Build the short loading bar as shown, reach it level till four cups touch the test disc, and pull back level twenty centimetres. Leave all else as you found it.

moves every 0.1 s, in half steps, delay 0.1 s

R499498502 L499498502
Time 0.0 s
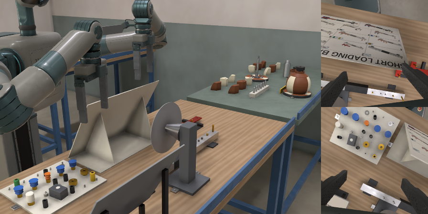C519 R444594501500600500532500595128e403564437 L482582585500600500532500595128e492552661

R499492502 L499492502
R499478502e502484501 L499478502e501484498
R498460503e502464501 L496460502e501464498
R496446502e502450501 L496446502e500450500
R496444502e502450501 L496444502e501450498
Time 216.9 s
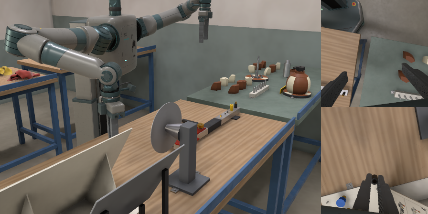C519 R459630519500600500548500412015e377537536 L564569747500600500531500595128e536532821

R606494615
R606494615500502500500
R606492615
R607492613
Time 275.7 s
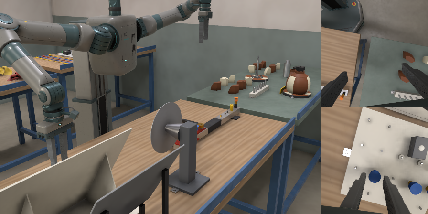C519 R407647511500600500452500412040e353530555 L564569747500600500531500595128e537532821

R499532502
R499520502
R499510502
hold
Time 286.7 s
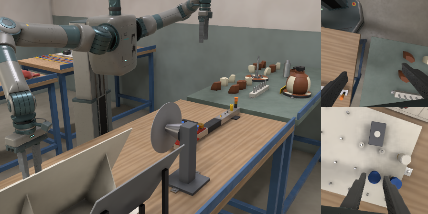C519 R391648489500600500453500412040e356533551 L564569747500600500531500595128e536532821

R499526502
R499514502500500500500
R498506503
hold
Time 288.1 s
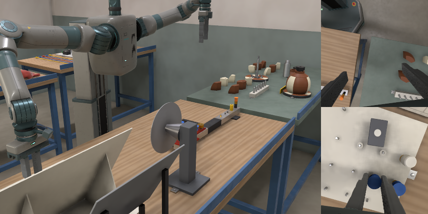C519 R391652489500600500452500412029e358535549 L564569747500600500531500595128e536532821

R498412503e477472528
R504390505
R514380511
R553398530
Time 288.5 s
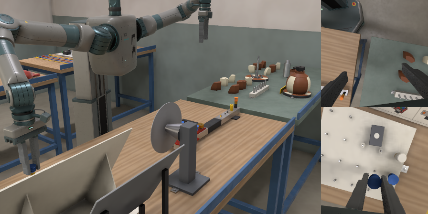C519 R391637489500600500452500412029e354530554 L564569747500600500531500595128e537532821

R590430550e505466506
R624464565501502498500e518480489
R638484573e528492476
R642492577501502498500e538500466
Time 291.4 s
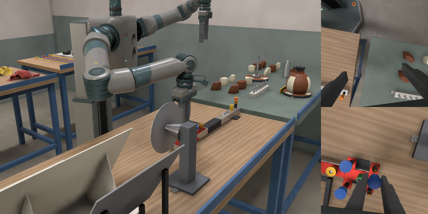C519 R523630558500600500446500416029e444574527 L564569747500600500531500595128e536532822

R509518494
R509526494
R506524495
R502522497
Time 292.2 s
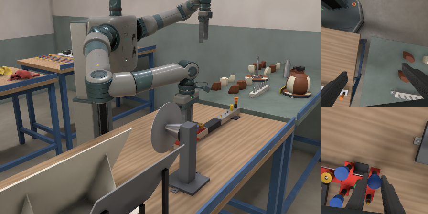C519 R525636556500600500446500416029e445577528 L564569747500600500532500595128e536532821

R499526502
hold
hold
hold
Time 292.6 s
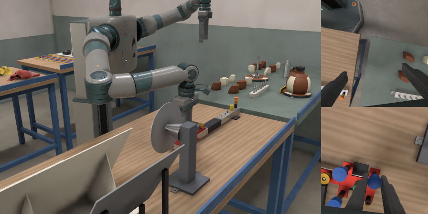C519 R525639556500600499446500416029e445578528 L564569747500600500532500595128e536532821

hold
R500506500
R500502500
R500500500
R500496500
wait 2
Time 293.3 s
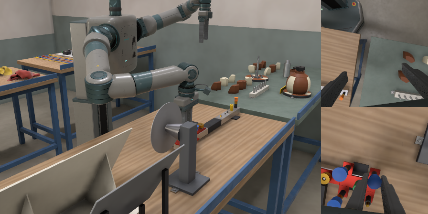C519 R525639556500600500446500416029e445578528 L564569747500600500531500595128e536532821

hold
R500496500501500498522
hold
hold
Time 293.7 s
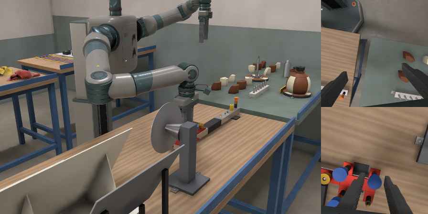C519 R525639556500600500446500416051e445578528 L564569747500600500531500595128e536532821

hold
R497488500
R497474500
R499454502
R499438502
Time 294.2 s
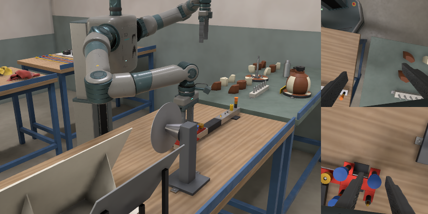C519 R525637556500600500446500416051e444577528 L564569747500600500531500595128e536532822

R480432490500500500489
R448438473
R412458454499498502500
R384480438
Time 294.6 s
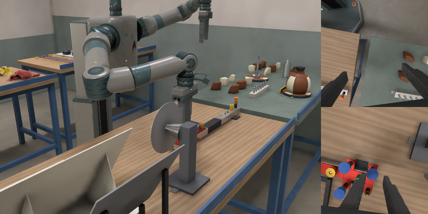C519 R522627555501600500446500416040e442572527 L564569747500600500532500595128e536532821

R370498430500498500500
R362508427
R362510427500498500500
R364510428
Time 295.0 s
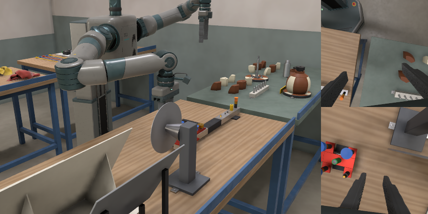C519 R501625543501600500447500415040e418563524 L564569747500600500532500595128e536532822

R364508428502498501500
R362508427502498501500
R362508427e388410543
R362508427500498500500
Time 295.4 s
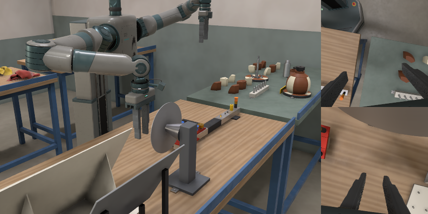C519 R478627531500600500448500414040e394546529 L564569747500600500531500595128e536532821

R364510428
R364508425
R362510427499498502500
R362508427e438454546
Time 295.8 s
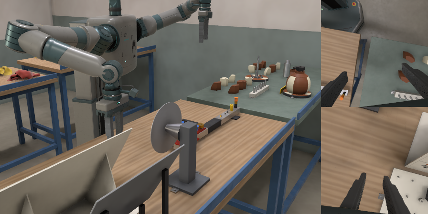C519 R455629518501600501449501414040e377532537 L564569747500600500531500595128e536532821

R364510428e442466544
R364510428500498500500
R362510427
R362508427
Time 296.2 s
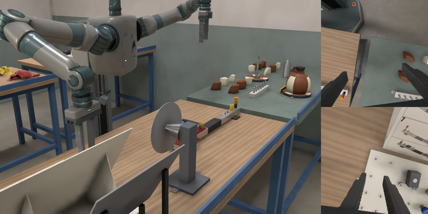C519 R431631505500600500450501413040e367525545 L564569747500600500531500595128e536532821

R362508427497498500500
R364508428e470510520
R364510428499498502500e475520514
R366510429500498500500e480530507
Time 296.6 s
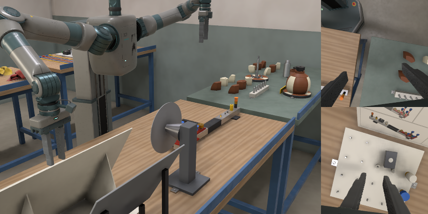C519 R408633492500600500451501413040e361524550 L564569747500600500531500595128e536532821

R378522436499498502500
R403540449
R437550468
R468546483
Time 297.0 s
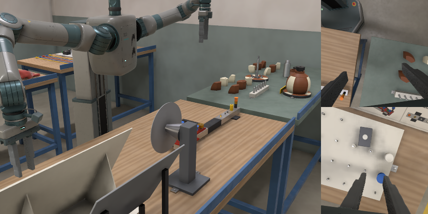C519 R386637481501600501452501412040e359530550 L564569747500600500531500595128e536532821

R486532495
hold
hold
hold
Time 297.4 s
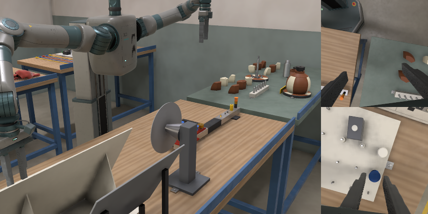C519 R383644478500600500452500412040e360533548 L564569747500600500531500595128e537532821

hold
R499498502
R499506502
R499518502
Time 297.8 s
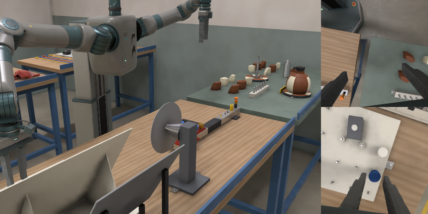C519 R382644478500600500452500412040e360533548 L564569747500600500531500595128e537532821

R499530502
R499536502
R499536502500498500500
R500530503
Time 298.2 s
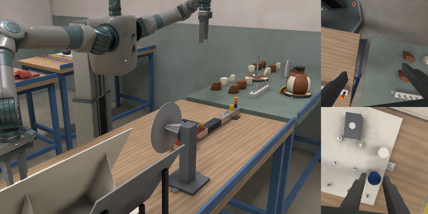C519 R382650478500600500452500412040e361535547 L564569747500600500531500595128e537532821

R499520502
R499510502
hold
hold
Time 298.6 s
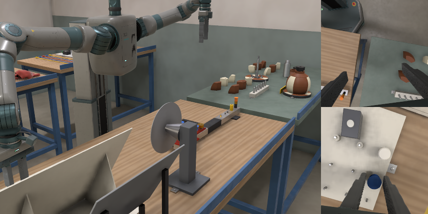C519 R382653478500600500453500412040e363537545 L564569747500600500531500595128e537532821

hold
R499496502498500499460
hold
hold
hold
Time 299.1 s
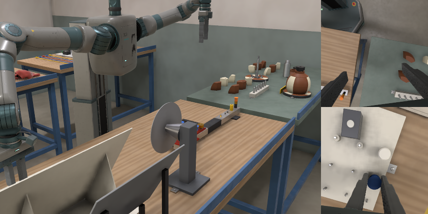C519 R382653478500600500453500412029e363537545 L564569747500600500531500595128e536532821

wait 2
R498482503
R498462503e487490510
R498436503
R499416504
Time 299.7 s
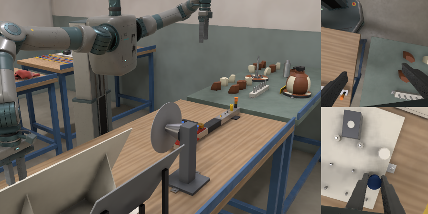C519 R382651478500600500453500412029e362536546 L564569747500600500531500595128e537532821

R502396504
R510384510
R539398532e484448528
R572422557e488450526
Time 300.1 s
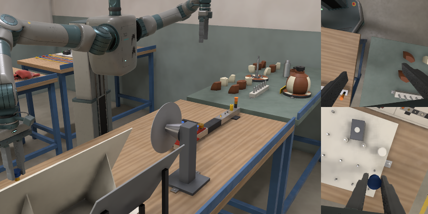C519 R383635479500600499453499412029e358529551 L564569747500600500531500595128e537532821

R602456577e497458518
R617476588e508464506
R625492594e514474498
R626494595e520482490
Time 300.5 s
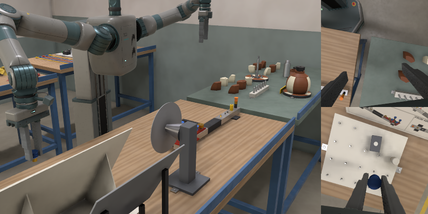C519 R398625489500600499453499412029e357521555 L564569747500600500531500595128e537532821

R626496595e525490484
R626496595e531496476
R626496595e536506469
R626496595
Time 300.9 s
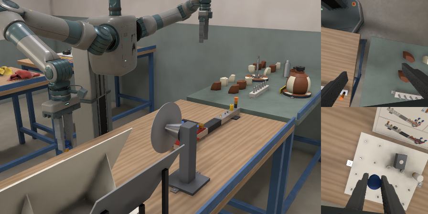C519 R420624505500600499453499412029e361517552 L564569747500600500531500595128e537532821

R625496594
R625496594501498498500
R623496595
R625496594
